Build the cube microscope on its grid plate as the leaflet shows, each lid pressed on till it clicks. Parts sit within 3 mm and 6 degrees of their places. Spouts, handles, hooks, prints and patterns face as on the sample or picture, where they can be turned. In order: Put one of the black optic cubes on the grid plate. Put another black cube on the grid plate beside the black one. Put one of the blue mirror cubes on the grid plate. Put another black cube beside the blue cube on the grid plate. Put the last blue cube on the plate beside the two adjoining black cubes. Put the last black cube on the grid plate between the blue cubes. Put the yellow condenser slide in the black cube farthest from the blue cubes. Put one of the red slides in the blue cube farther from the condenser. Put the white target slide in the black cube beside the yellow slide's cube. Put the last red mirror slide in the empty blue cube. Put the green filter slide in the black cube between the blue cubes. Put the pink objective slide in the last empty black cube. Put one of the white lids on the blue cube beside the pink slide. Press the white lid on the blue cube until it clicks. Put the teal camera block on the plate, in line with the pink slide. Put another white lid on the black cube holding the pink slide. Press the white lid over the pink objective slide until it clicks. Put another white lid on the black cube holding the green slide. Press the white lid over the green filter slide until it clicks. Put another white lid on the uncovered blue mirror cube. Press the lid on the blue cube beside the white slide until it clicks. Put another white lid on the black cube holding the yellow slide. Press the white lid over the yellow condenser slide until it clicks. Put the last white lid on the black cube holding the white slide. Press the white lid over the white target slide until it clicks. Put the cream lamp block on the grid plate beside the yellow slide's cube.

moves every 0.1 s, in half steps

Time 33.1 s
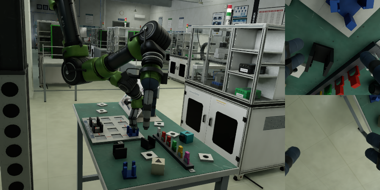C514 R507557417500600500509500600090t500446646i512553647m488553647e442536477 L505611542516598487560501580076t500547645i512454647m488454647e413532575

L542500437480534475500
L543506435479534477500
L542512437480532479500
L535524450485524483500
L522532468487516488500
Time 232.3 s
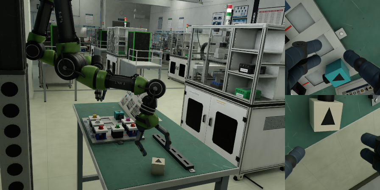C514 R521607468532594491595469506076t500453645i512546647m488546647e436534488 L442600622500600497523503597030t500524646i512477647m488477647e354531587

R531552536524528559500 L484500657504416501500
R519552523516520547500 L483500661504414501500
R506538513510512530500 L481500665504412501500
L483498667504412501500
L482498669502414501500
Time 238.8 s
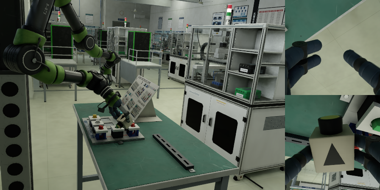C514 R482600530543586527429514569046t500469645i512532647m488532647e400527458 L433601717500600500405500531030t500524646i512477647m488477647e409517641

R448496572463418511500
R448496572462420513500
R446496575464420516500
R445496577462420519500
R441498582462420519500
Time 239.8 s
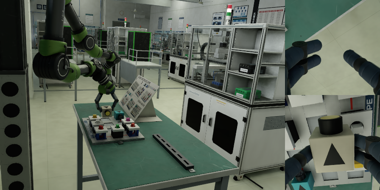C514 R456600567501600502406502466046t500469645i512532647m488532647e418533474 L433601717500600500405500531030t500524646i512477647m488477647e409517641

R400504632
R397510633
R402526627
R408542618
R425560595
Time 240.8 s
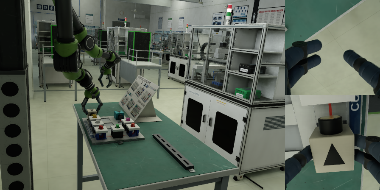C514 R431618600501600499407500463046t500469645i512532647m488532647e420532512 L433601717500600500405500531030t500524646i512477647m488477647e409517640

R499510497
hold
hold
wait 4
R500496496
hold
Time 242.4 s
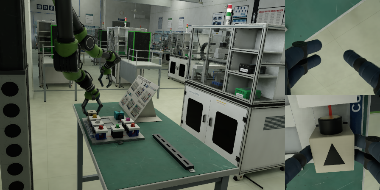C514 R431620600500600500407500463046t500469645i512532647m488532647e420532513 L433601717500600500405500531030t500524646i512477647m488477647e409517640

R501510496
R499512497
R499514497
hold
hold
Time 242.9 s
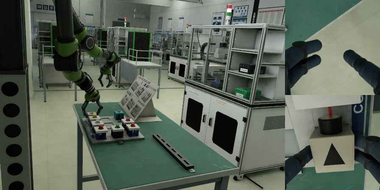C514 R431622600500600500407500463046t500469645i512532647m488532647e420532514 L433601717500600500405500531030t500524646i512477647m488477647e409517640

hold
R499500497
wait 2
Rt500509498i500492499m500492499
R499498497t500501500i500500501m500500501
Rt500499500i500501500m500502500
Rt500498500i500503500m500503500
Rt500497500i500504500m500504500
R499494497500500500500t500492500i500508500m500507500
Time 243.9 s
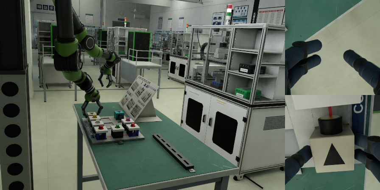C514 R431622600500600500407500463054t500465645i512536647m488536647e420532514 L433601717500600500405500531030t500524646i512477647m488477647e409517640

R499476497t500483500i500515500m500514500
R502454494500502500500t500484500m500513499
R514428486500510500500
R531410476500518500500t500496500
R561410451500530500500m500502500
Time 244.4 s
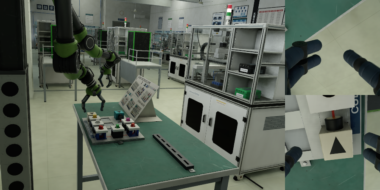C514 R434611598500600500405500469084t500449645i512550647m488550646e421533509 L433601717500600500405500531030t500524646i512477647m488477647e409517640

R589420428500538500500
R614442410500546500500
R626462400500552500500
R632478396498556499500
R633490394498560499500
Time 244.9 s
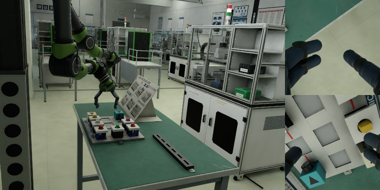C514 R458601580499600501400499502085t500449645i512550647m488551647e423535496 L433601717500600500405500531030t500524646i512477647m488477647e409517640

R635496395498564499500
R635498395499568497500
R636500393499570497500
R636500391499572497500
R636500391499572497500
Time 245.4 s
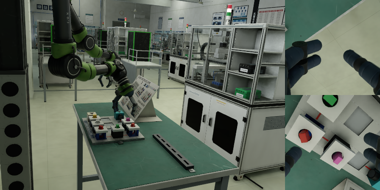C514 R485601559499600501412499548085t500449645i512550647m488551647e424535494 L433601717500600500405500531030t500524646i512477647m488477647e409517640

R637500393498572499500
R637500393498572499500
R637500393499570497500
R638500392499570497500
R638500392499568497500
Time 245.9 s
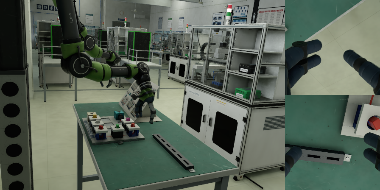C514 R513601538500600501445499584085t500449645i512550647m488551647e433534499 L433601717500600500405500531030t500524646i512477647m488477647e409517640

R638500392498564499500
R637500393498560499500
R635498395498556499500
R631498398499550497500
R620498406499542497500
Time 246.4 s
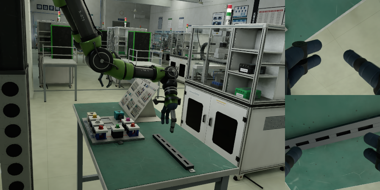C514 R540601518500600501482499598085t500449645i512550647m488551647e455528504 L433601717500600500405500531030t500524646i512477647m488477647e409517640

R603498416499534497500
R583496432498524499500
R563496445498518499500
R539496466
R518498481
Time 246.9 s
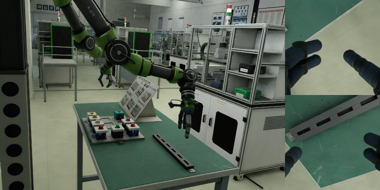C514 R555601506500600500497500600085t500449645i512550647m488551647e474518503 L433601717500600500405500531030t500524646i512477647m488477647e408517640

hold
hold
hold
R499498497
hold
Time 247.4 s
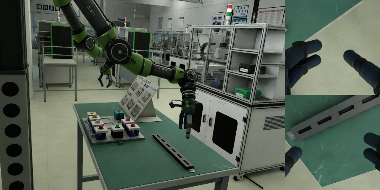C514 R555601506500600500497500600085t500449645i512550647m488551647e475518503 L433601717500600500405500531030t500524646i512477647m488477647e408517640

hold
hold
hold
hold
hold
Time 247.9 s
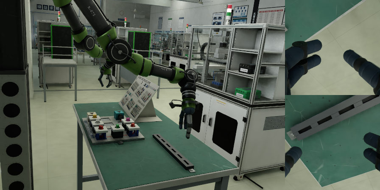C514 R555601506500600500497500600085t500449645i512550647m488551647e475518503 L433601717500600500405500531030t500524646i512477647m488477647e408517640

done
